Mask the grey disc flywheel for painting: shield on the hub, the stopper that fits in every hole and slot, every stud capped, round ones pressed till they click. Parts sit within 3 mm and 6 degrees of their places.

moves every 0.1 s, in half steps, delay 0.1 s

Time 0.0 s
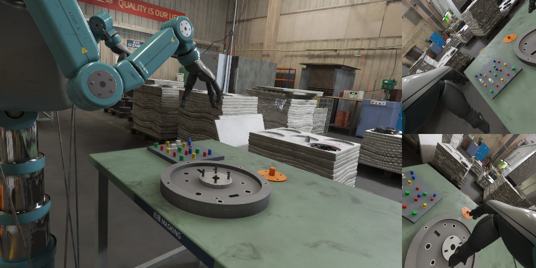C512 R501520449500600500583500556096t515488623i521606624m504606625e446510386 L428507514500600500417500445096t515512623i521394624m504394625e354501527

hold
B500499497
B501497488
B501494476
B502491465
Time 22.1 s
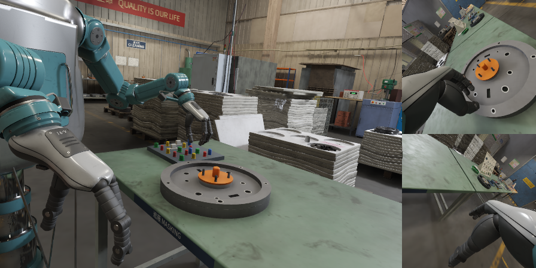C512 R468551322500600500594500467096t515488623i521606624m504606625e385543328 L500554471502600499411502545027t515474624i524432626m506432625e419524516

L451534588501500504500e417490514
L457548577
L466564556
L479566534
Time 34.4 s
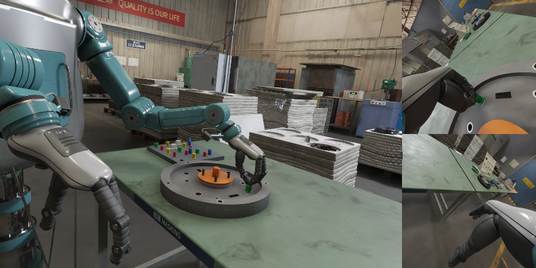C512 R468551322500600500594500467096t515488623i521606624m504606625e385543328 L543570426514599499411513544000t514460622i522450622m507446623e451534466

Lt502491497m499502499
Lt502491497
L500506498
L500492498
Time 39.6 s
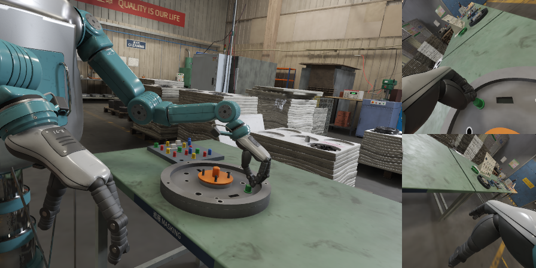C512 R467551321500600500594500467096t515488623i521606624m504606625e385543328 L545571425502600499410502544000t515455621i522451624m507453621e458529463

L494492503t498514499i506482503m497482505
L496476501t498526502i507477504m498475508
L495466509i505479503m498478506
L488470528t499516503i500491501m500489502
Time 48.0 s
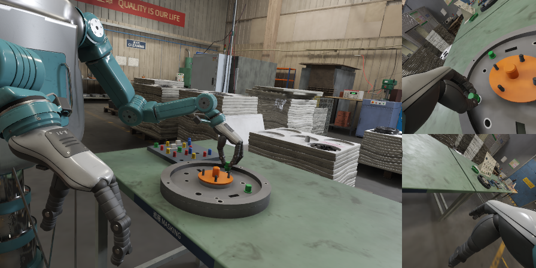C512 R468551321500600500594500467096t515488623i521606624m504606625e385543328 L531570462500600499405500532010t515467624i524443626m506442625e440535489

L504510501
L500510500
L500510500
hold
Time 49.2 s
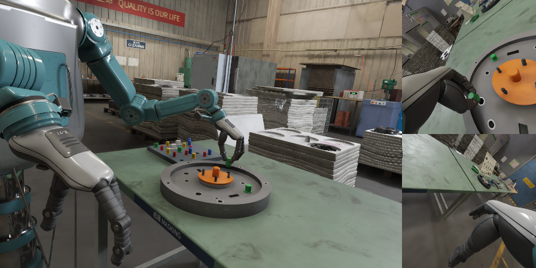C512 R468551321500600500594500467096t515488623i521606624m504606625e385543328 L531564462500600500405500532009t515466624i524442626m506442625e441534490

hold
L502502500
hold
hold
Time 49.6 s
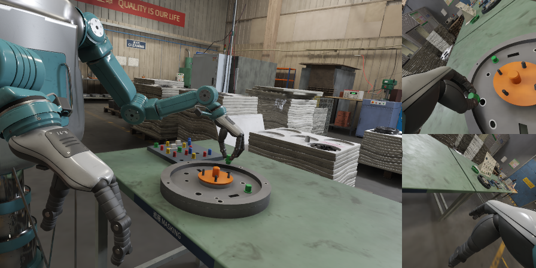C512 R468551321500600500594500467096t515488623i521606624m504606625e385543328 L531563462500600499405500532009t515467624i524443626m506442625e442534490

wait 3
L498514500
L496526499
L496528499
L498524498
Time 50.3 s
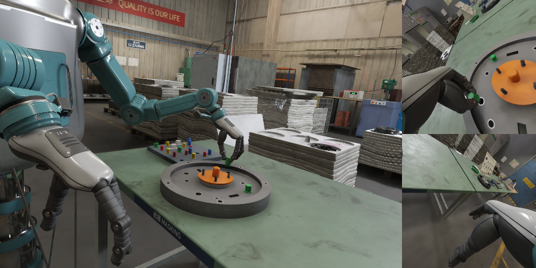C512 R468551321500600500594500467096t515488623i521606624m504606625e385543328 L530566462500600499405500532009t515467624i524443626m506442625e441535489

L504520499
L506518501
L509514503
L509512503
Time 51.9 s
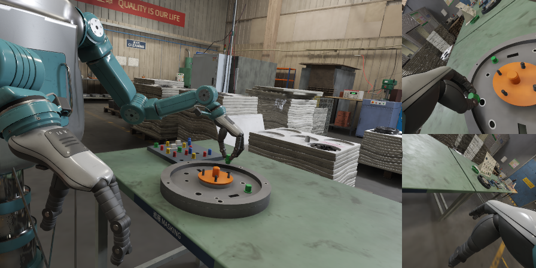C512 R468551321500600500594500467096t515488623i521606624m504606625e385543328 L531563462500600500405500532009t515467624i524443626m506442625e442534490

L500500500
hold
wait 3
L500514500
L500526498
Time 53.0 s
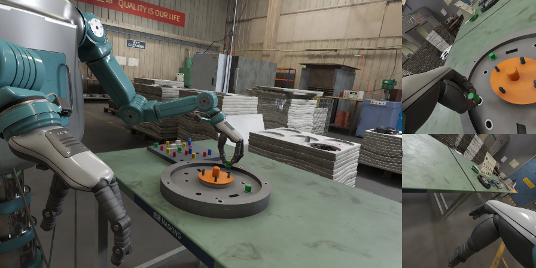C512 R468551321500600500594500467096t515488623i521606624m504606625e385543328 L531568462500600499405500532009t515467624i524443626m506442625e441535489

L509514503
L509514503
L504512501
L500510500
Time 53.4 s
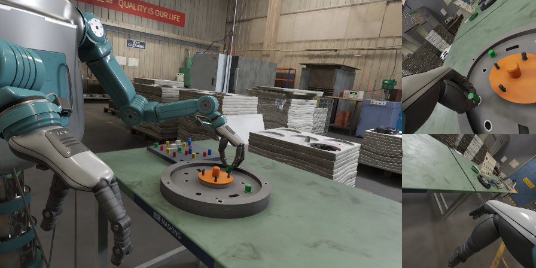C512 R468551321500600500594500467096t515488623i521606624m504606625e385543328 L532571462500600499405500532009t515467624i524443626m506442625e441535488

L500508500
L500504500
hold
hold
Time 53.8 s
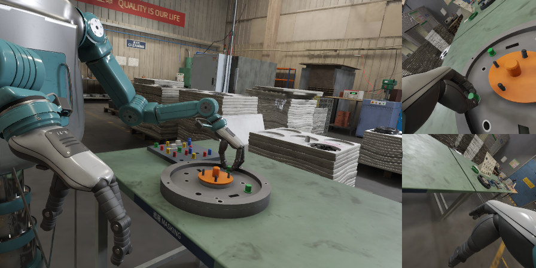C512 R468551322500600500594500467096t515488623i521606624m504606625e385543328 L532573462500600499405500532010t515467624i524443626m506442625e441535488

hold
L500502500t500493498i499504498m500504498
L500504500t500499500i500501500m500501500
L500506500t500501500i500499500m500499500
Lt500501500i500498500m500498500
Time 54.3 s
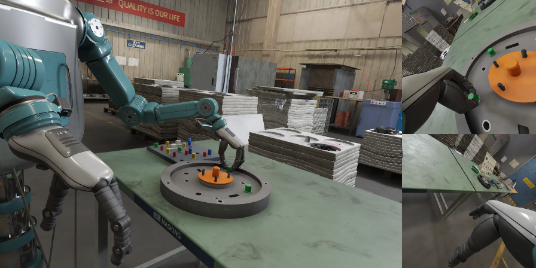C512 R468551321500600500594500467096t515488623i521606624m504606625e385543328 L532573462500600499405500532011t515468624i524443626m506442625e441535488

Lt500501500i500497500m500497500
L500500500t500502500i500497500m500497500
L500496500t501507500i500490500m500492500
L502488500i500492500
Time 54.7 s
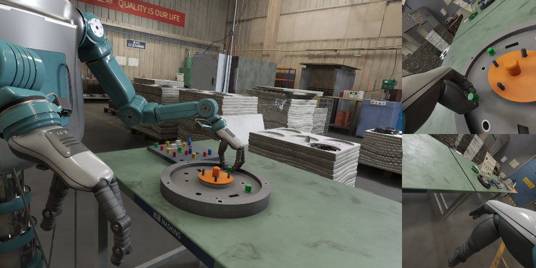C512 R468551321500600500594500467096t515488623i521606624m504606625e385543328 L532574462500600499405500532016t514470624i524440626m506439625e441535488

L506478499t501503500
L512474496
L521482493t500499500
L529494492
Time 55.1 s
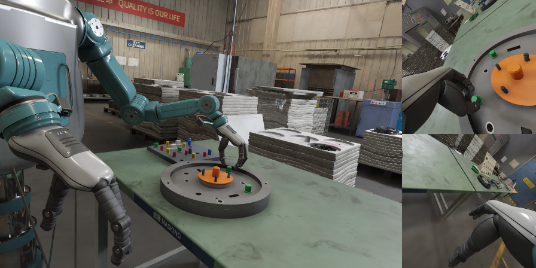C512 R468551321500600500594500467096t515488623i521606624m504606625e385543328 L533570462500600500405500532028t515475624i524432626m506432625e442534488

L521512495
L508524497
L500532500
L498544500
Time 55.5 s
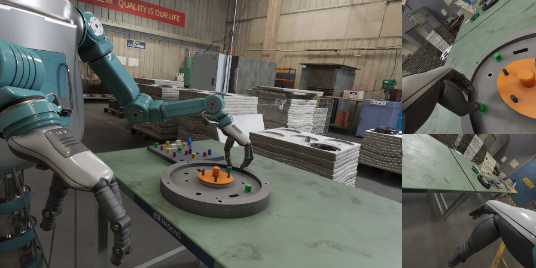C512 R468551321500600500594500467096t515488623i521606624m504606625e385543328 L538570461500600499405501532028t515475624i524432626m506432625e446533486

L498544500
hold
L494544503t500497500
Lt500496501
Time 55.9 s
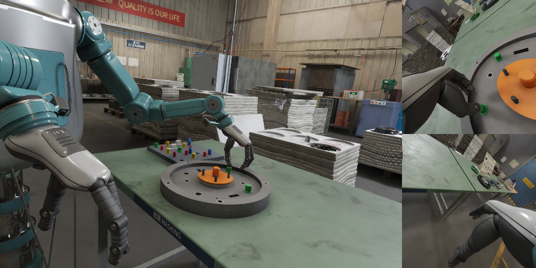C512 R468551321500600500594500467096t515488623i521606624m504606625e385543328 L538570460500600499405500532030t515477624i524432626m506432625e447532485

hold
L496534501t499496501
L496516501t499496500
L496500501t499496500
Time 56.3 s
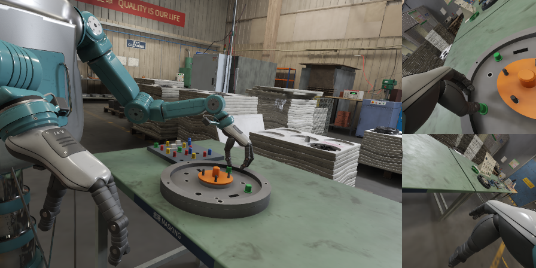C512 R468551321500600500594500467096t515488623i521606624m504606625e385543328 L538570461499600500405499532029t515475625i524432626m506432625e447532485

L498486502
L491474509499498496500t500497500
L479470521500494498500t501501500e480506513
L463480540500488498500t501502500
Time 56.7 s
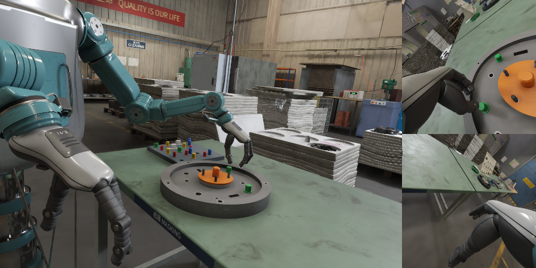C512 R468551321500600500594500467096t515488623i521606624m504606625e385543328 L536567462500600500405500531025t515472625i524432626m506432625e446532487

L448492558500480500500
L436498574500474500500t500502500
L429500579500472500500
L429500579502472500500
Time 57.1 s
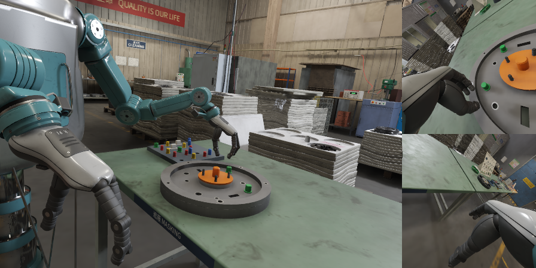C512 R468551321500600500594500467096t515488623i521606624m504606625e385543328 L525565474501600499401501517027t515474625i524432626m506432625e436535493

L429502579502472502500
L429502579500472502500
L429500579500472502500
L429500579500472502500
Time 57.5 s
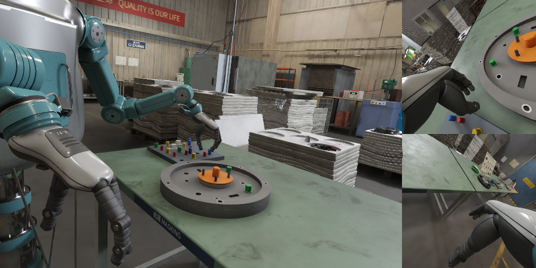C512 R468551321500600500594500467096t515488623i521606624m504606625e385543328 L510565491500600500400500496028t515475625i524432626m506432625e419537500

L429502579500470502500
L429502579502470500500
L429502579502472500500e434500494
L432508575500476502500
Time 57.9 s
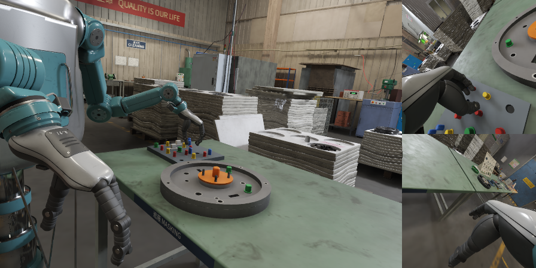C512 R468551321500600500594500467096t515488623i521606624m504606625e385543328 L495565507501600500403501476028t515475625i524432626m506432625e404537501

L439518568500482502500
L457528549500490500500
L478534526
L493528509
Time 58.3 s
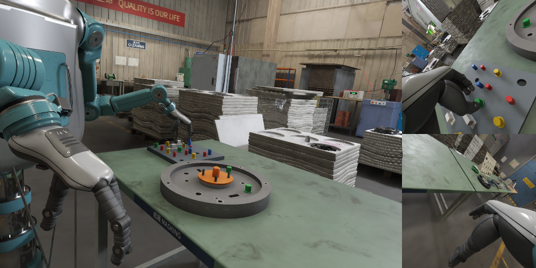C512 R468551322500600500594500467096t515488623i521606624m504606625e385543328 L484569520500600500406500465028t515475625i524432626m506432625e392537500

L498516502502500502500
hold
hold
hold
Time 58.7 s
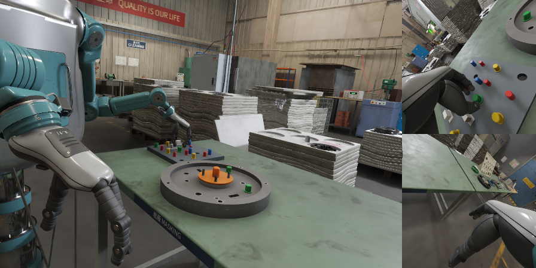C512 R468551321500600500594500467096t515488623i521606624m504606625e385543328 L484572520500600500406500465028t515475625i524432626m506432625e391537499

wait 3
L500506500
L502514500
L502520500
L500518500
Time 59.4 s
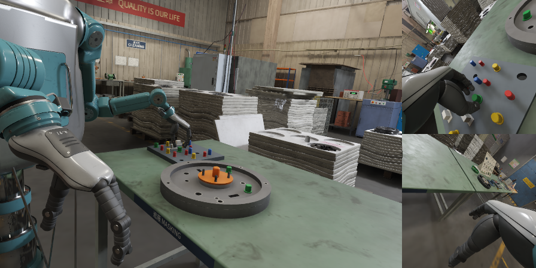C512 R468551321500600500594500467096t515488623i521606624m504606625e385543328 L484573520500600500406500465028t515475625i524432626m506432625e391537499

L498512500
hold
hold
hold
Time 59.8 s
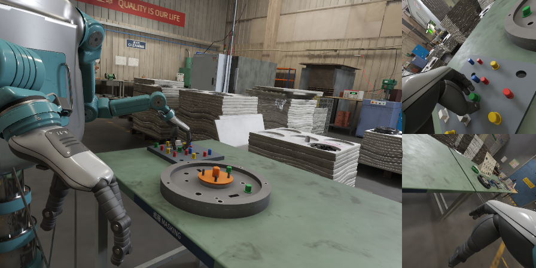C512 R468551321500600500594500467096t515488623i521606624m504606625e385543328 L484575520500600500406500465028t515475625i524432626m506432625e391538498

Lt500494500i500506500m500505500
hold
Lt500494500i500506500m500505500
Lt500495500i500507500m500505500
Lt500495500i500506500m500505500
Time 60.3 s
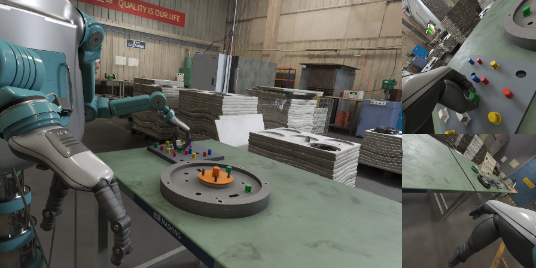C512 R468551321500600500594500467096t515488623i521606624m504606625e385543328 L484575520500600500406500465016t515469625i524438626m506437625e391538498

Lt500495500i500507500m500505500
Lt500500499i499501499m500505500
Lt501495498i499504498m500501499
Lt501488496i498507497m500503497
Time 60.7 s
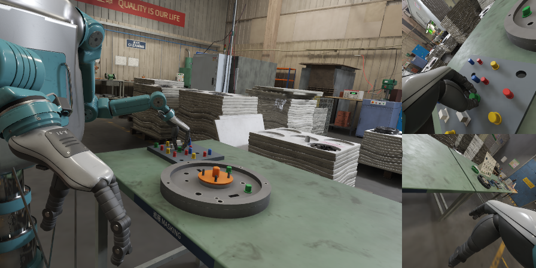C512 R468551321500600500594500467096t515488623i521606624m504606625e385543328 L484575520500600500406500465012t515468625i524441626m506442626e391538498

Lt502483495i498509497m500505497
L500492500t501487496i499508498m500504498
L500476500
L501460496500502500500m500505498
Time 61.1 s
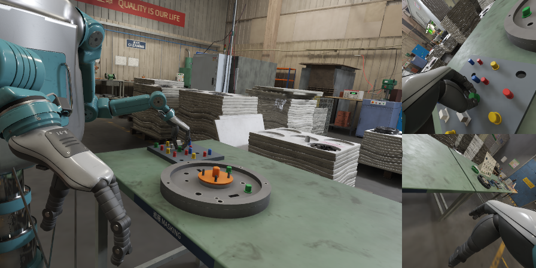C512 R468551321500600500594500467096t515488623i521606624m504606625e385543328 L484574520500600500406500465010t515466624i525442626m506441625e391538498

L504450487500506500500t502488497i498508497
L509450464500514500500
L514454431500526500500
L516464407500534500500
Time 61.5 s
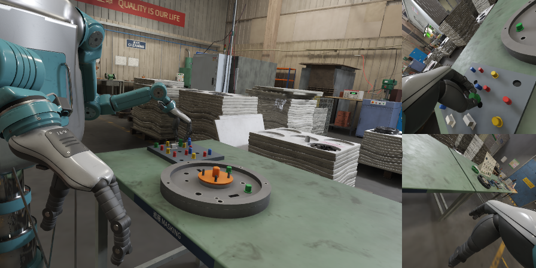C512 R468551322500600500594500467096t515488623i521606624m504606625e385543328 L485565515500600501404500472010t514466625i525443626m507441625e392536501

L519480396498536500500
L520492392498538500500t503486496
L522498390498538500500t504484495i498508497m499506497
L522498390500538500500
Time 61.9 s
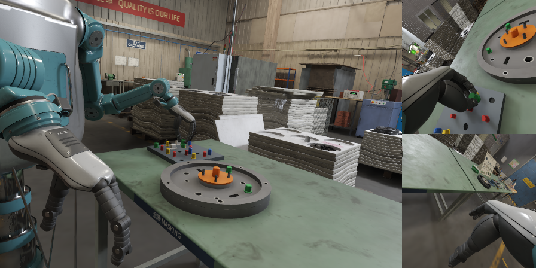C512 R468551321500600500594500467096t515488623i521606624m504606625e385543328 L489561493500600500400500498009t514466625i525442626m507441625e397536502

L522498390500538500500t504483494i497510496m499507497
L520500390498538500500
L520500390498538500500t503485495i497512496
L520500390498538500500m500504499
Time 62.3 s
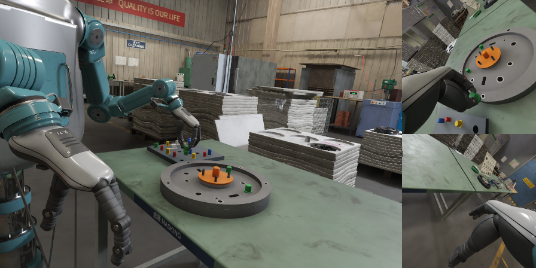C512 R468551321500600500594500467096t515488623i521606624m504606625e385543328 L493561470500600501403500525008t515465624i525441626m505443624e406537501

L522500390498538498500
L522500390498538498500e563510462
L520500390498538500500
L520500390498538500500
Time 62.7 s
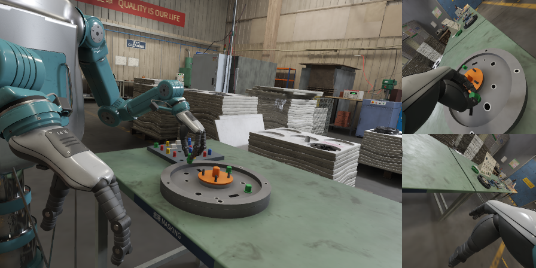C512 R468551322500600500594500467096t515488623i521606624m504606625e385543328 L498561447500600500413500550008t515465624i526441626m505443625e419539496

L520500390498538500500
L520500394500530500500
L519500400500520500500
L516504421
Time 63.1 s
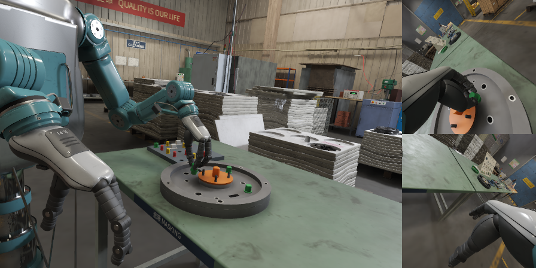C512 R468551322500600500594500467096t515488623i521606624m504606625e385543328 L502561425500600501428499569008t515465624i526441626m505443625e433540486

L517510449
L513512476498500498500
hold
hold
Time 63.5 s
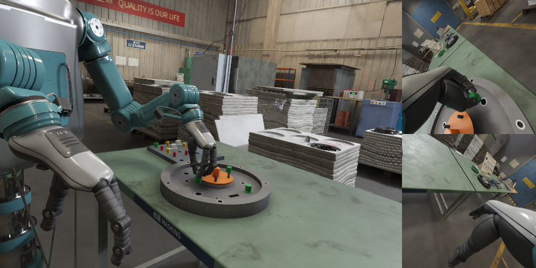C512 R468551321500600500594500467096t515488623i521606624m504606625e385543328 L505562415500600500429500571008t515465624i526441626m505443625e439540477

L500500502500500500500
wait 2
L500500500
Lt502485495i496513495m501504498
hold
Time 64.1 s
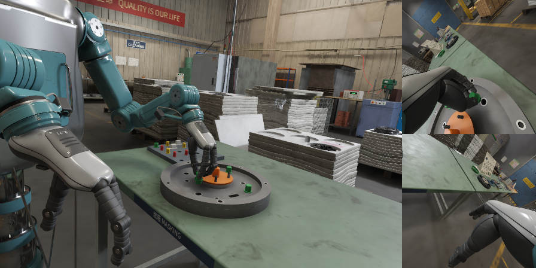C512 R468551321500600500594500467096t515488623i521606624m504606625e385543328 L505563416500600500430500571008t515465624i526441626m505443625e438540477

hold
L498514500t502490496i497511496m500502499
L494526501t502490497i497510497
L494528501i497511496
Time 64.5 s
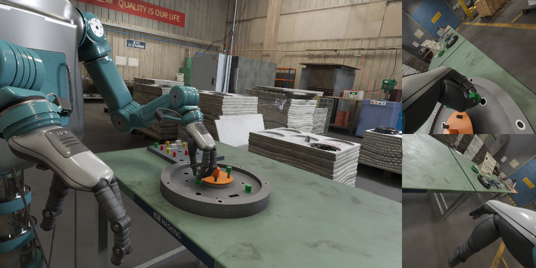C512 R468551321500600500594500467096t515488623i521606624m504606625e385543328 L505564416500600500430500571009t515465624i525441626m506443624e438540477

L498522500
L504520497
L508518497
L510514497
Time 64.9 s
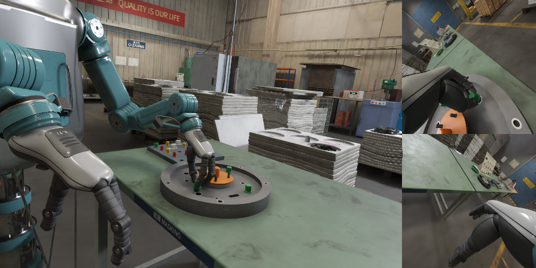C512 R468551321500600500594500467096t515488623i521606624m504606625e385543328 L505569415500600500429500571009t515466624i525442626m506443624e436541477

L508512499
L504512499
L500510500
L498508500
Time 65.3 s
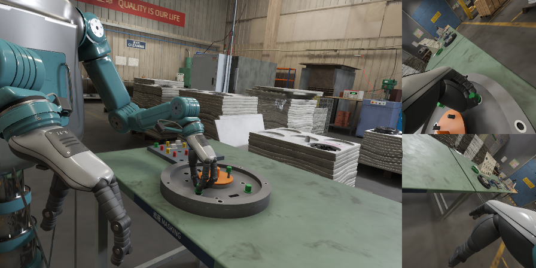C512 R468551321500600500594500467096t515488623i521606624m504606625e385543328 L506572415500600500430500571009t515466624i525442626m506443624e436541477

hold
hold
Lt502488496m500501500
hold
Lt501494498i499505498
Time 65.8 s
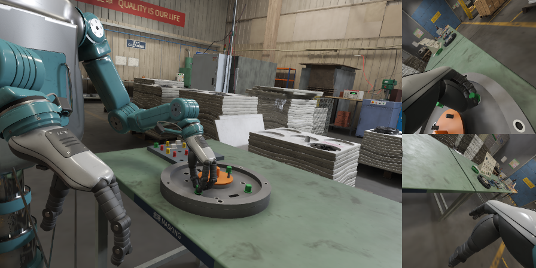C512 R468551321500600500594500467096t515488623i521606624m504606625e385543328 L506572415500600500430500571009t515466624i525442626m506443624e436541477

L500504500t500501500i500501500m500501500
Li500499500m500499500
Lt500502500i499498500m500498500
L500502500t500502500i499498500m500497500
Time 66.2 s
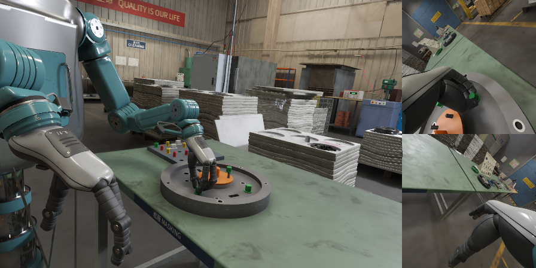C512 R468551321500600500594500467096t515488623i521606624m504606625e385543328 L506573415500600500429500571011t515467624i525441626m506443625e436541477

Lt500503500i500497500m500496500
L500498500t500507500i500491499m500490500
L500492500t500505500i500493499m500492500
L502484498m500495501
